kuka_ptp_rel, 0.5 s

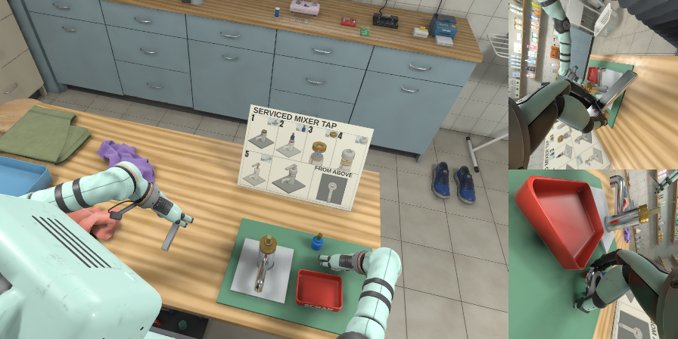R joints 30 34 2 47 101 -89 -98, 518 -381 24, 41 1 -91, -1 100 0, 62, tips 12 2 104, 18 77 106, 3 77 106. L joints 44 46 -44 112 94 -71 -33, 432 69 211, 41 -10 -91, 24 97 0, 19, tips 14 -22 105, 17 -54 106, 3 -54 105. Torso joints 355. Base. Camera -51 -203 1001, 67 11 -74, 23 -97 6

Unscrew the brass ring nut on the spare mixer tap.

R: PTP_REL {A1 -0.95, A2 1.01, A3 -0.16, A4 3.96, A5 0.86, A6 -1.42, A7 3.55}
R: GRIP(73.1)
R: SET_thumb({thumb_x 0.8, thumb_y -0.3, thumb_z 0.0})
R: SET_index({index_x 0.1, index_y -1.9, index_z 0.0})
R: SET_middle({middle_x 0.9, middle_y -0.2, middle_z 0.2})
L: PTP_REL {A1 -0.01, A2 0.01, A3 -0.01, A4 0.06, A5 -0.04, A6 0.00, A7 0.05}
L: GRIP(4.4)
